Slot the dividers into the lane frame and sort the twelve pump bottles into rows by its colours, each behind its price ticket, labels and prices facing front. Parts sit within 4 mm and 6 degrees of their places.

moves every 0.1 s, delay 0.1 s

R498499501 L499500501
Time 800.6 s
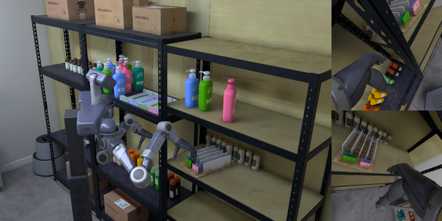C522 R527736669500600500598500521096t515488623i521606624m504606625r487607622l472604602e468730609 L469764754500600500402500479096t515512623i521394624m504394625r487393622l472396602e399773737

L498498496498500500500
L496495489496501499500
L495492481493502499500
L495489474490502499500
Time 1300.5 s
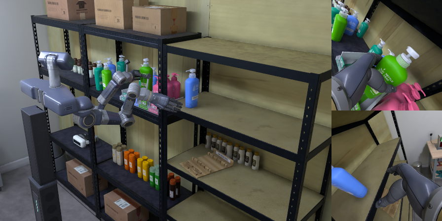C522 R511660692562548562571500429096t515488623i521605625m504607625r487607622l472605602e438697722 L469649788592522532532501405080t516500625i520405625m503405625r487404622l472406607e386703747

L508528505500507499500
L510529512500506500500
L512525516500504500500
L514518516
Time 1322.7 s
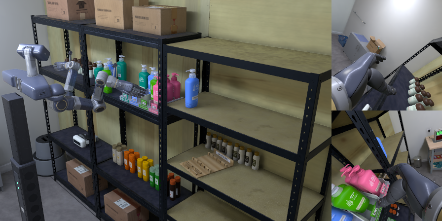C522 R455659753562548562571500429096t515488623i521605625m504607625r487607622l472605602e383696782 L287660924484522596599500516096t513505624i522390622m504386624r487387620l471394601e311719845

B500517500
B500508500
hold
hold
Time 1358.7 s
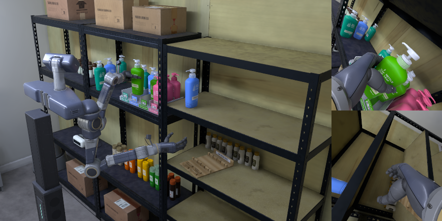C522 R520715685555481581583510445077t515500624i521593625m504592626r487593622l473593608e396750664 L456649786592522534535500406083t514501625i520401626m503405626r486405622l472404607e392712737

R500514481488501506500 L518502482500510500500
R501503486488503506500e510499508 L515501491500508500500
R503491489489504506500e517498514 L513502503
R505480491490506507500 L512503512
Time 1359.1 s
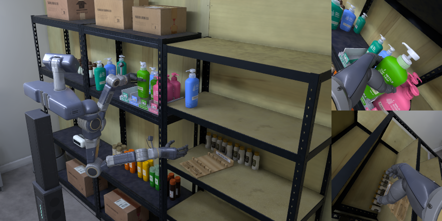C522 R521719678559501581580508441077t515500624i521593625m504592626r487593622l473593608e400750667 L465650780595522523524500403083t514501625i520401626m503405626r486405622l472404607e392712736

R507467494490509508500 L511502514
R508457495490511508500 L508501511
R507451497491512508500 L502499506
R505449500491512508500 L498498501
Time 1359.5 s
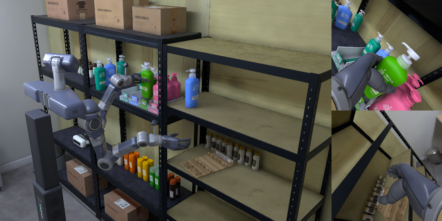C522 R526702676569519569569508428077t515500624i521593625m504592626r487593622l473593608e418743684 L469652786595522523524500403083t514501625i520401626m503405626r486405622l472404607e392711738

R500451502490513508500
R496456504490513508500
R492463507491512508500 Li500520502
R489470509492511507500
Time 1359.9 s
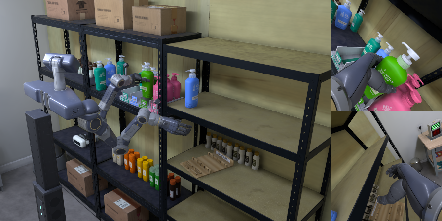C522 R526684677577537551554506416077t515500624i521593625m504592626r487593622l473593608e434727699 L469652785595522523524500403083t514501625i520402626m503405626r486405622l472404607e392711738

R488477509493510505500
R489482507494508504500
R490487506495506503500
R491491504497504502500
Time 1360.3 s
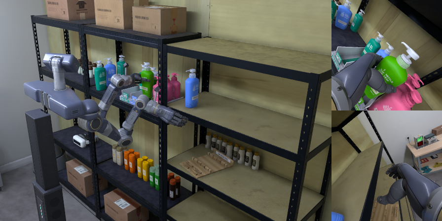C522 R522676680580547537542501409077t515500624i521593625m504592626r487593622l473593608e436720706 L469652785595522523524500403082t514501625i520404626m503405626r486404622l472404607e392711738

R494495502498502501500
hold
hold
hold
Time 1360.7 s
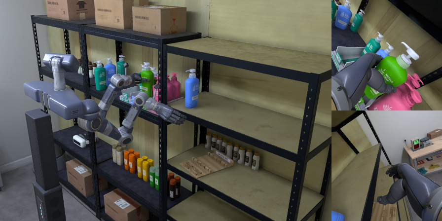C522 R521675681580548535540500408077t515500624i521593625m504592626r487593622l473593608e436719706 L469652785595522523524500403082t514501625i520404626m503405626r486404622l472404607e392711738

hold
R496499500 L496498500
R495498501 L495498500
R495498501 L495498500
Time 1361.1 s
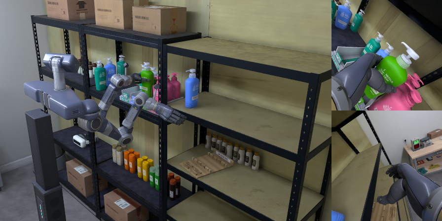C522 R521675681580548535540500409077t515500624i521593625m504592626r487593622l473593608e436720707 L469652785595522523524500403082t514501625i520404626m503405626r486404622l472404607e392711738

L496497500
hold
hold
L498503500
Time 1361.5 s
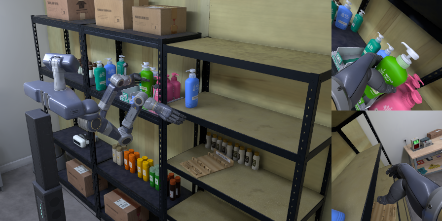C522 R520675681580548535540500409077t515500624i521593625m504592626r487593622l473593608e436720707 L469652786595522523524500403082t514501625i520404626m503405626r486404622l472404607e392711738

L499508501
L499513502
L500515502
L501516503
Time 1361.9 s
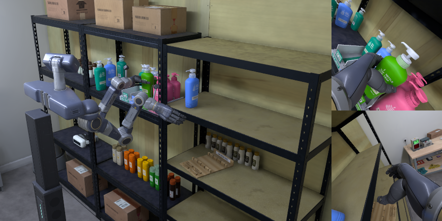C522 R521675681580548535540500409077t515500624i521593625m504592626r487593622l473593608e436720707 L470658786595522523524500403082t515501625i520404626m503405626r486404622l472404607e390716738

L502515504t504455495i501517503m501511500
L502514503
L501513503
L499511502
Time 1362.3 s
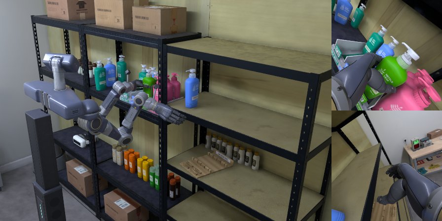C522 R521675681580548535540500409077t515500624i521593625m504592626r487593622l473593608e436720707 L472665788595522523524500403083t513501625i520401626m504405626r486404622l472404607e387720739

L498509501
L497507500
L497506500
L498504500
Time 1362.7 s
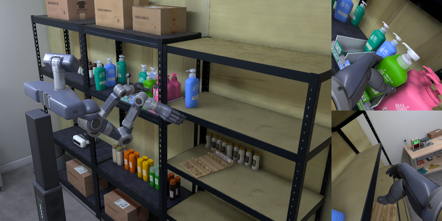C522 R520675681580548535540500409077t515500624i521593625m504592626r487593622l473593608e436720707 L472670788595522523524500403083t513501625i520401626m504405626r486404622l472404607e385723739

L498503500
L497501500
hold
hold
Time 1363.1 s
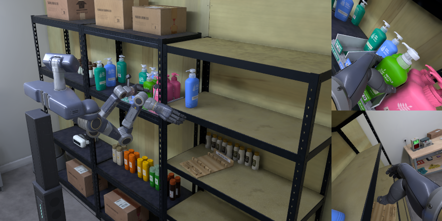C522 R520675681580548535540500409077t515500624i521593625m504592626r487593622l473593608e436720707 L472671789595522523524500403083t514501625i520401626m504405626r486404622l472404607e384724739

hold
R498499500 Lt498508499i501490496m500486499r499489499l499491495
Lt497512497i501485494m500482497r499485497
Li501484494m500482497r499483495l499492495
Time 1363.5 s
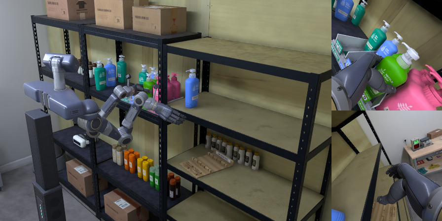C522 R520675681580548535540500409077t515500624i521593625m504592626r487593622l473593608e436720707 L472671789595521523524500403095t512505625i521394624m504395626r486396622l472399604e384723739

L498502500t498510497i501493498m500487498r500488497l499493496
Lt500499501i500501501m500496500r501495500
Lt501494502i500503501m500500501r501500501
Lt502492502i500501501m500503501
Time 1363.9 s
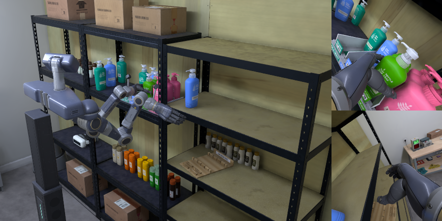C522 R520675681580548535540500409077t515500624i521593625m504592626r487593622l473593608e436720707 L472671788595522523524500403096t511511623i521388622m504385624r486386619l471393601e384724739

Lt501494501
hold
L498499499
hold
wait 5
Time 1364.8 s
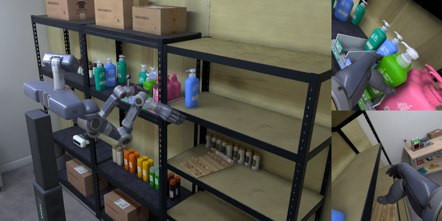C522 R520675681580548535540500409077t515500624i521593625m504592626r487593622l473593608e436720707 L472672788595522523524500403096t512504624i521388621m504387625r486387619l471393600e384724739

L498500500
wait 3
R499495494 L494499497
R501490488 L488498493
R503486482 L482498490
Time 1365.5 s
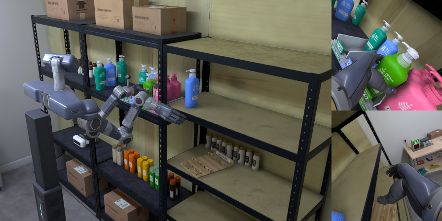C522 R521673679580548535540500408077t515500624i521593625m504592626r487593622l473593608e438718706 L470671787595522523524499403096t512504624i521388621m504387625r486387619l471393600e383724738

R504483478 L477498489
R504482476 L471497493501497500500
R504481476 L467496499501493500500
R503482479 L464493504500489500500
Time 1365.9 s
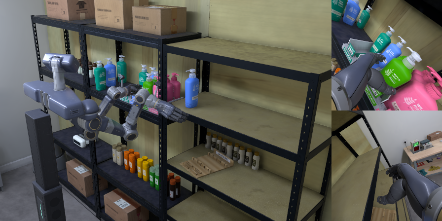C522 R524665668580548535540500409077t515500624i521593625m504592626r487593622l473593608e447709705 L458670785593521528529500404096t512504624i521388621m504387625r486387619l471393600e380728736

R503485482 L461491507500486500500
R502488486 L457490509500483500500
R501491489 L455489510500482500500
R499495494 L455488510500482500500
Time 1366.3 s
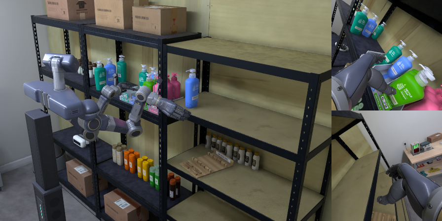C522 R526660662580548535541500409077t515500624i521593625m504592626r487593622l473593608e453703702 L440666789584522550551500414096t512504624i521388621m504387625r486387619l471393600e380728735

L456488510500482501500
L455487511499481501500
L455486511499481501500
L455484511500482500500
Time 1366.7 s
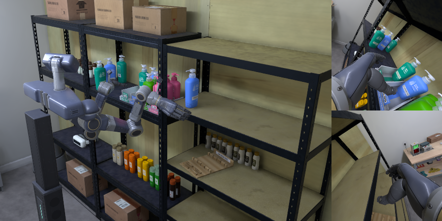C522 R525660661580548535540500409077t515500624i521593625m504592626r487593622l473593608e453703702 L420661795567523571573501431096t512504624i521388621m504387625r486387619l471393600e383725736

L455483511500482500500
L455482511500482500500
L455481511501482500500
L457482510501483500500e509487509
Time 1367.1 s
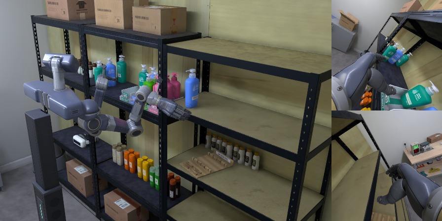C522 R525660661580548535540500409077t515500624i521593625m504592626r487593622l473593608e453703702 L400653800545523586589501454096t512504624i521388621m504387625r486387619l471393600e387719740

L461483509500484499500
L466485508501486499500
L471488507501488500500
L477491506500491500500
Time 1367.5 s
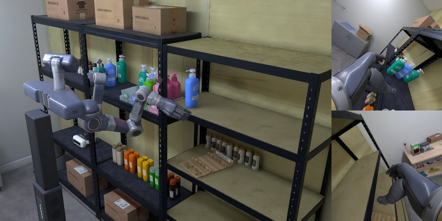C522 R525660661580548535540500409077t515500624i521593625m504592626r487593622l473593608e453703702 L385647804525522594596501474096t512504624i521388621m504387625r486387619l471393600e391714745

L483493505500494499500
L490496502501497499500
hold
hold
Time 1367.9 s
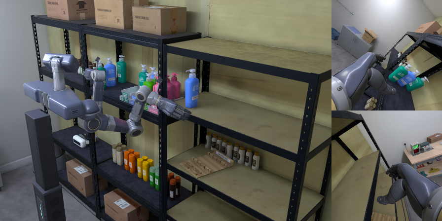C522 R525660661580548535540500409077t515500624i521593625m504592626r487593622l473593608e453703702 L380645806520521596598500479096t512504624i521388621m504387625r486387619l471393600e391712747

hold
B500499500
B501496500
B501492500
B502487500
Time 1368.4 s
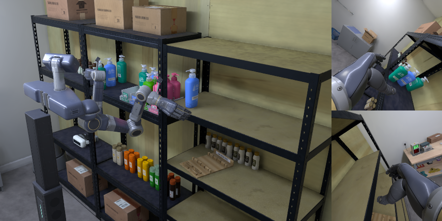C522 R526660661580548535540499409077t515500624i521593625m504592626r487593622l473593608e454703701 L381645805520522596598500479096t512504624i521388621m504387625r486387619l471393600e393712745

B502483500
B503479500
B503475500
B504471500
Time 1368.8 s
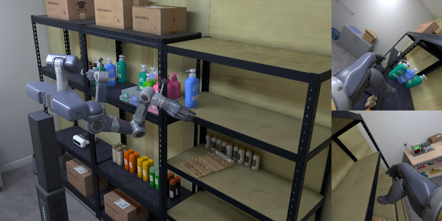C522 R534660655580548535540500408077t515500624i521593625m504592626r487593622l473593608e461703695 L389645799520521596598500479096t512504624i521388621m504387625r486387619l471393600e400712740

B504467500
B505464500
B505460500
B506457500
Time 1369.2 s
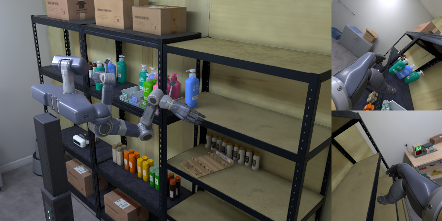C522 R546660644580548535540499408077t515500624i521593625m504592626r487593622l473593608e474703685 L401645788520521596598500479096t512504624i521388621m504387625r486387619l471393600e412712729

B506454501
B507451501
R499499499 B507448500
B507446500
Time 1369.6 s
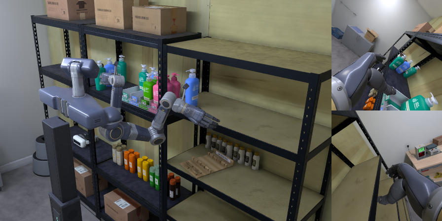C522 R563660630580548535540500409077t515500624i521593625m504592626r487593622l473593608e491703671 L418645774520521596598500479096t512504624i521388621m504387625r486387619l471393600e429712715

B507444500
B508442500
B508441500
B508440500
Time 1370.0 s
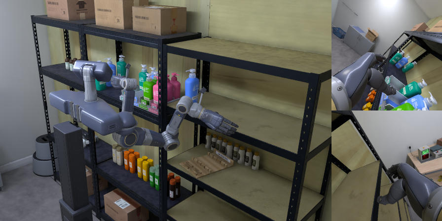C522 R583660613580548535541500409077t515500624i521593625m504592626r487593622l473593608e511703654 L438645757520521596598500479096t512504624i521388621m504387625r486387619l471393600e449712698

B508438500
B509437501
B509437501
B508437500
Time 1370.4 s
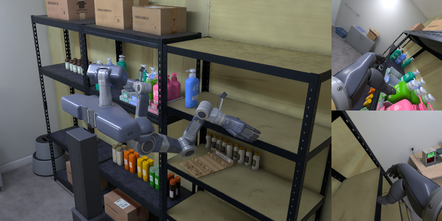C522 R605660596580548535541500409077t515500624i521593625m504592626r487593622l473593608e533703636 L460645739520521596598500480096t512504624i521388621m504387625r486387619l471393600e471712680

B508437500
B508438500
B508438500
B508439500
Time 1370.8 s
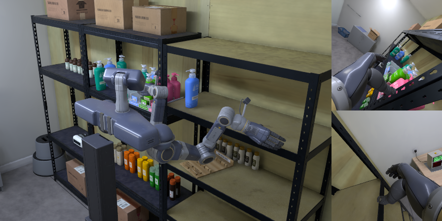C522 R627660577580548535541500409077t515500624i521593625m504592626r487593622l473593608e554703618 L481645721520521596598500480096t512504624i521388621m504387625r486387619l471393600e492712662

B508441501
B508442501
B508444500
B507446500
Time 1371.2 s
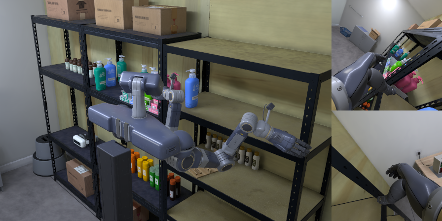C522 R647660561580548536541500409077t515500624i521593625m504592626r487593622l473593608e575703601 L502645704520521596598500480096t512504624i521388621m504387625r486387619l471393600e513712645

B507449500
B507451500
B506454500
B505457500
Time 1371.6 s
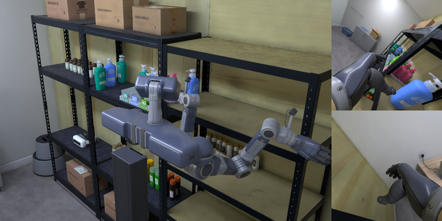C522 R665660546580548536541500409077t515500624i521593625m504592626r487593622l473593608e592703587 L519645690520521596598500480096t512504624i521388621m504387625r486387619l471393600e530712631

B505460500
B505464501
B505467501
B504471500
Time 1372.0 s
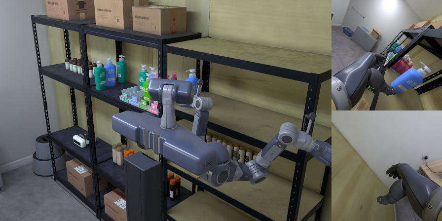C522 R678660536580548536541500409077t515500624i521593625m504592626r487593622l473593608e605703577 L532645679520521596598500480096t512504624i521388621m504387625r486387619l471393600e543712621

B503475500
B503479500
B502483500
B502487500
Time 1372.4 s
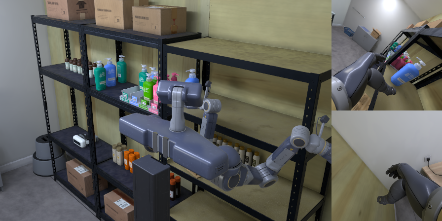C522 R685660530580548536541500409077t515500624i521593625m504592626r487593622l473593608e612703570 L539645673519521596598500480096t512504624i521388621m504387625r486387619l471393600e550712614

B501492500
B501496500
hold
hold
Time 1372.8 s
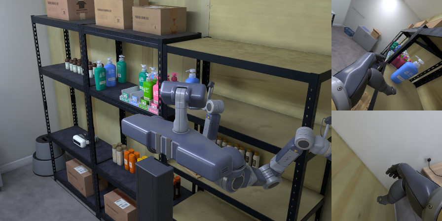C522 R687660528580548536541500409077t515500624i521593625m504592626r487593622l473593608e614703569 L541645672520521596598500480096t512504624i521388621m504387625r486387619l471393600e552712613

hold
hold
hold
L500500506498498500500t503508499i500506503m500507501r501506502l501503502
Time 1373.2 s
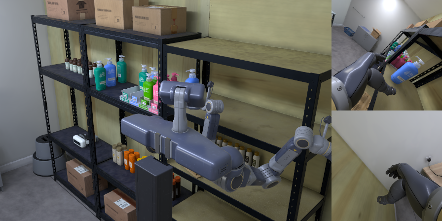C522 R687660529580548536541500409077t515500624i521593625m504592626r487593622l473593608e614703569 L541645672520521596598500480096t512504624i521388621m504387625r486387619l471393600e552712613

L501502515497495499500e503494501
L503503524496492499500e505490499
L505503529494490500500e506486507
L506502534493488499500e506480518
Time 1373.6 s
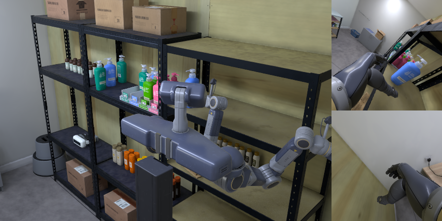C522 R687660528580548536541500409077t515500624i521593625m504592626r487593622l473593608e614703569 L543646681509528596600499491096t515512623i521394624m504393626r487393621l472395602e554708614

L506501539493486498500e508473518
L505500541493486497500e510465515
L505499539494486496500e507463520
L503499534496486499500e503468520
